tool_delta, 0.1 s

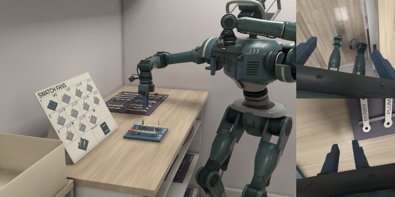R -13 537 1816, -1 100 -1, 29 1 96, 27. L 312 292 1433, 0 100 0, -72 0 70, 110. Base. Camera 1399, 0 26 96, 100 0 0

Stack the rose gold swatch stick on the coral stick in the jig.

R522551505500499500503 L500500500500500500500 B500500500
